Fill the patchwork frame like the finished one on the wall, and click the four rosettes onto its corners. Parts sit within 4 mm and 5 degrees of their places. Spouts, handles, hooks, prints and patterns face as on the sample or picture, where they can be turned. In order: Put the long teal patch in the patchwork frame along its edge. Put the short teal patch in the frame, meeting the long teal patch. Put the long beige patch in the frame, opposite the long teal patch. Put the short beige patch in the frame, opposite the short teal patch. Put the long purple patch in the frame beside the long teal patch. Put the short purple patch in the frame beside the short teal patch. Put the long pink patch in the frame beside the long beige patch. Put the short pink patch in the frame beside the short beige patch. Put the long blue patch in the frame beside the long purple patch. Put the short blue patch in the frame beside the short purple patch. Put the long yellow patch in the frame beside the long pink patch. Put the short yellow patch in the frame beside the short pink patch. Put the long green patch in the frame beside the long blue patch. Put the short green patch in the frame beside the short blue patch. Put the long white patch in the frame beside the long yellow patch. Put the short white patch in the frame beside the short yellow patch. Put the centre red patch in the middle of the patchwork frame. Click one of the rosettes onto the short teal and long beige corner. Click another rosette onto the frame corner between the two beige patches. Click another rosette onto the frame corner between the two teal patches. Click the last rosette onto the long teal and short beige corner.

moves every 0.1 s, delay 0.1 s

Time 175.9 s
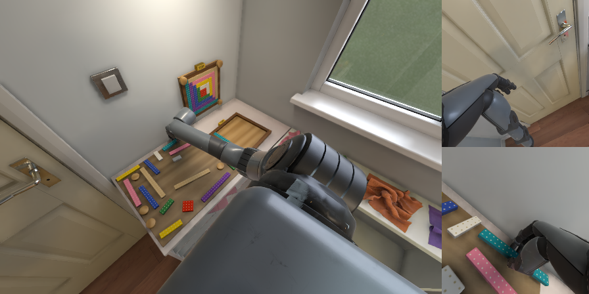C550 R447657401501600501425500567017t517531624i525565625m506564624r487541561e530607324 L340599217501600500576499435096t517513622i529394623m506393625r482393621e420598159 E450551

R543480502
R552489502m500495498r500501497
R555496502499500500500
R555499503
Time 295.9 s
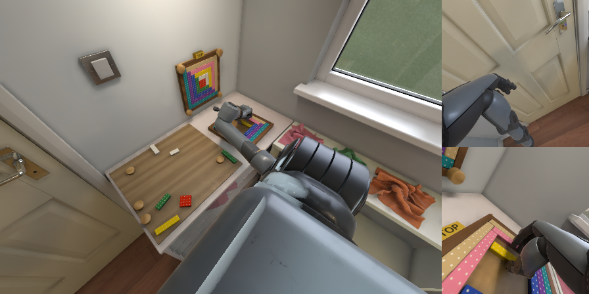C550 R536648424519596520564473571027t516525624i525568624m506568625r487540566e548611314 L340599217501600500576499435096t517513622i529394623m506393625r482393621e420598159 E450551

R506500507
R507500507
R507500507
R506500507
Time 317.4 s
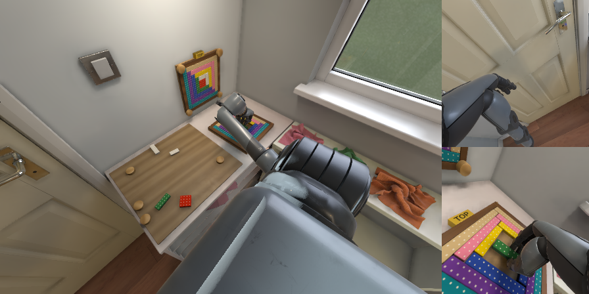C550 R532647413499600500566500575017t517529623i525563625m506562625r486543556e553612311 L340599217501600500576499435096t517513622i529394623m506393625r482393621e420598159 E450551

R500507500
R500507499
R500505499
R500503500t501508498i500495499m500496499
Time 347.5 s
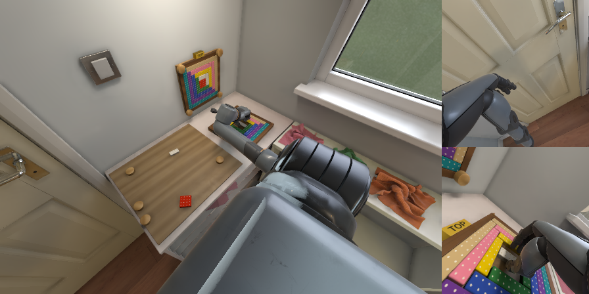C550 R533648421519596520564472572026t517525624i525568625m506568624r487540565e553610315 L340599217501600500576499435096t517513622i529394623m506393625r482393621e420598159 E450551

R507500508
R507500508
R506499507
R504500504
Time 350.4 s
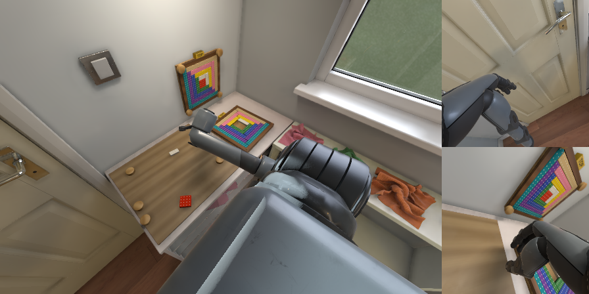C550 R479639391500599510486490599028t517524624i526569625m506570625r487540567e555610312 L340599217501600500576499435096t517513622i529394623m506393625r482393621e420598159 E450551

R461500478496483499500
R461501477496483499500
R461501477496483499500
R463503478497483499500
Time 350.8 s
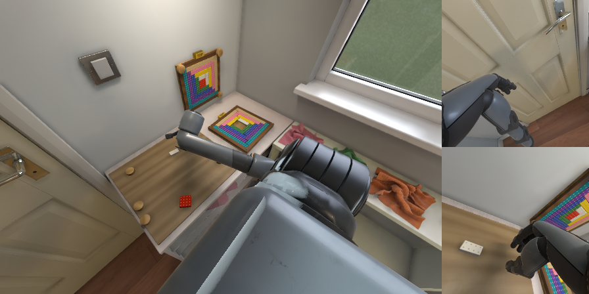C550 R462639381500600504461496592028t517524624i526569625m506570625r487540567e549610316 L340599217501600500576499435096t517513622i529394623m506393625r482393621e420598159 E450551

R467505480497485499500
R476508485498489499500
R486509491499493500500
R494507496499496500500
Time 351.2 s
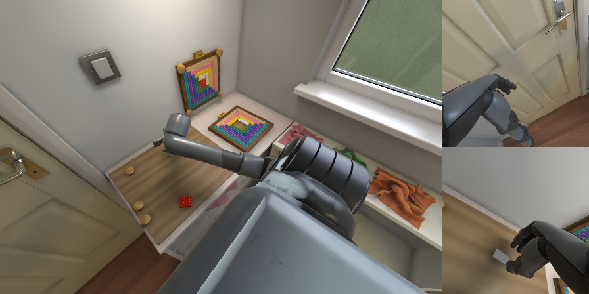C550 R450642375501600501445500583028t517524624i526569625m506570625r487540567e544610318 L340599217501600500576499435096t517513622i529394623m506393625r482393621e420598159 E450551

R498503499
hold
hold
hold
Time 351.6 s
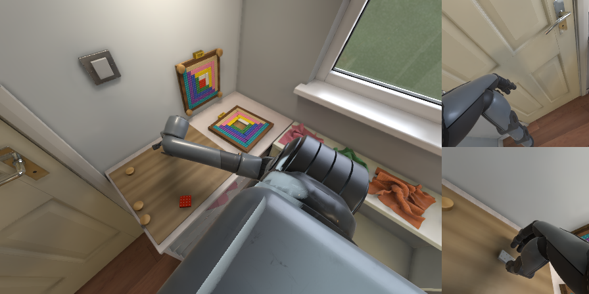C550 R448644374501600500442501581028t517524624i526569625m506570625r487540567e543610318 L340599217501600500576499435096t517513622i529394623m506393625r482393621e420598159 E450551

hold
R501501500
hold
R500500500
hold
R500501500
R500506500
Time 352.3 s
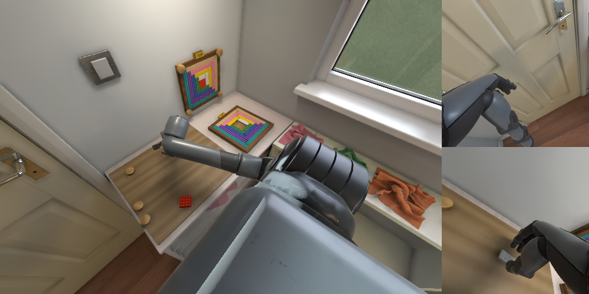C550 R448644374501600500442501581028t517524624i526569625m506570625r487540567e543610318 L340599217501600500576499435096t517513622i529394623m506393625r482393621e420598159 E450551

R499511499
R499512499
R500511500
R500509500
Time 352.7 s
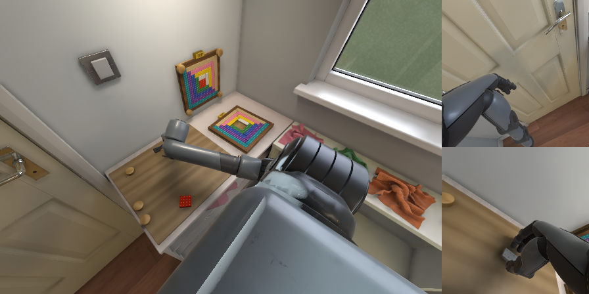C550 R448649373502600500442501582028t517524624i526569625m506570625r487540567e543611316 L340599217501600500576499435096t517513622i529394623m506393625r482393621e420598159 E450551

R500507500500500501500t500504500i500496500m500497500
Rt500506500i499494500m500495500
R501502500
Rt500505500i499494500m500495500
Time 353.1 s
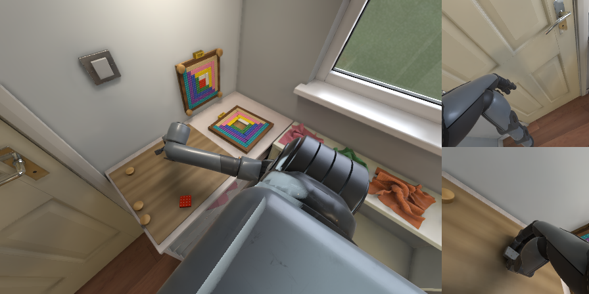C550 R448651373501600500442500582020t517529624i525565625m506566625r487540567e543612316 L340599217501600500576499435096t517513622i529394623m506393625r482393621e420598159 E450551

R500500500t500501500i500499500m500495500
Rt500504499i500497499m500499499
Rt501508497i500496498m500498498r500500498
Rt501513496i500494498m500497498r500500497
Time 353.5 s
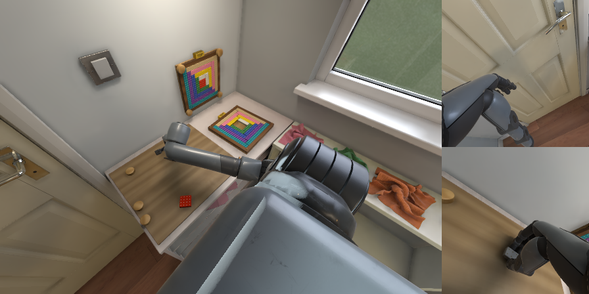C550 R448651373501600500442500582018t516529624i525564625m506565624r487540566e543612316 L340599217501600500576499435096t517513622i529394623m506393625r482393621e420598159 E450551

Rt501512497
R500499500t501510498m500496499r500500497
R500491500r500500497e501497505
R501482501
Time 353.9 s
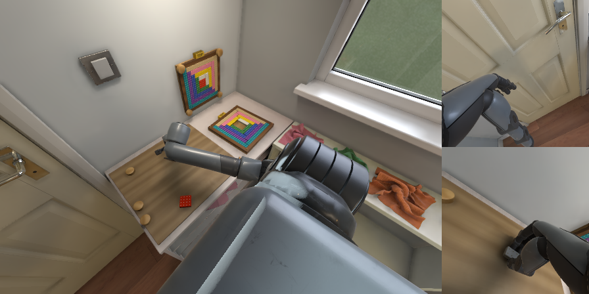C550 R448649373501600500442500582017t516530624i525564625m506565624r487540562e544611316 L340599217501600500576499435096t517513622i529394623m506393625r482393621e420598159 E450551

R510475506500499500500t502510497r500500497
R520472512500498500500
R532478518500497500500
R540487522500497500500r500501497
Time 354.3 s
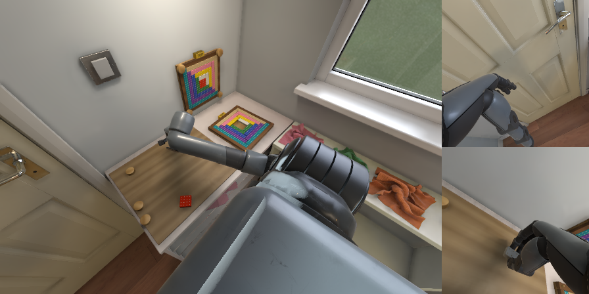C550 R456639378501600501440500580017t517530623i525564625m506565624r487540560e550608319 L340599217501600500576499435096t517513622i529394623m506393625r482393621e420598159 E450551

R544494525499497500500
R545497525499497499500
R545499525500497499500
R545500525500497500500r500501499
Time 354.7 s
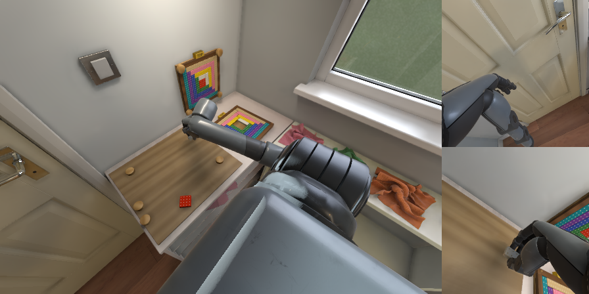C550 R476637388501600500436501577017t517530623i525564625m506565624r487541557e563602318 L340599217501600500576499435096t517513622i529394623m506393625r482393621e420598159 E450551

R545501526500497500500
R545501526500497500500
R545500525500497500500
R545500525500497500500
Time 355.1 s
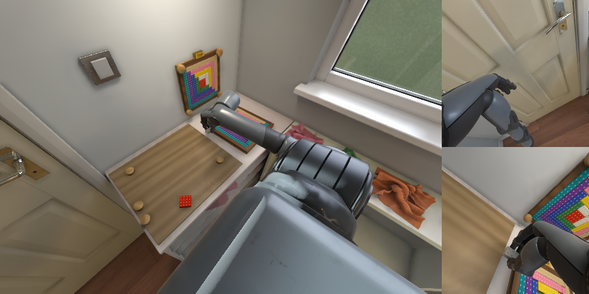C550 R495637399501600500432500574017t517530623i525564625m506565624r486542556e574596317 L340599217501600500576499435096t517513622i529394623m506393625r482393621e420598159 E450551

R545500525500498500500
R544501525500498499500
R544502525500497499500
R544503525500497500500
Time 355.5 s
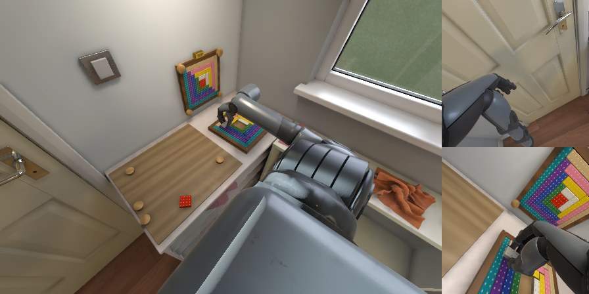C550 R515637410501600500429501571017t517530623i525564625m506565624r486542556e579590318 L340599217501600500576499435096t517513622i529394623m506393625r482393621e420598159 E450551

R541506523500497500500
R535510520500497500500
R521513512
R509514505
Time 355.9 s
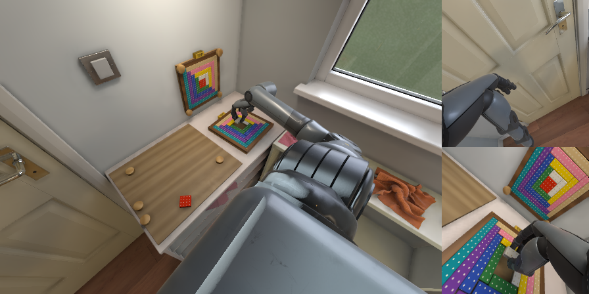C550 R529641417501600500427500568017t517530623i525564625m506565624r486542556e580588319 L339599217501600500576499435096t517513622i529394623m506393625r482393621e419598159 E450551

R502510501
R500504500
R500502499
hold
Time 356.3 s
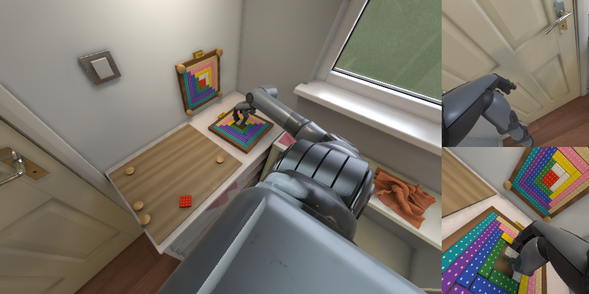C550 R530644418501600500427501568017t517530623i525564625m506565624r486542556e579589319 L340599217501600500576499435096t517513622i529394623m506393625r482393621e420598159 E450551

hold
hold
R500503499501500501500
R500505499502499502500
R500505499
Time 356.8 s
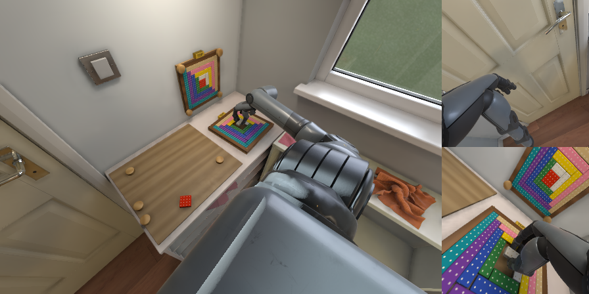C550 R530645417500600501427499568017t517530623i525564625m506565624r486542556e579590318 L340599217501600500576499435096t517513622i529394623m506393625r482393621e420598159 E450551

R500503499
R500504500
R500505500
R500505500
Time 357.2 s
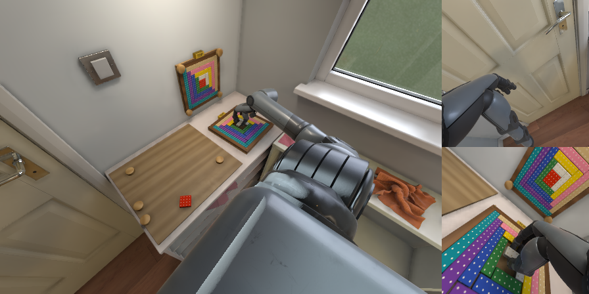C550 R530647417499600502426498567017t517530623i525564625m506565624r486542556e579590318 L340599217501600500576499435096t517513622i529394623m506393625r482393621e420598159 E450551

R500504500
R500504500
R500503500t501507499i500495499
Rt500502500i500498500m500499500
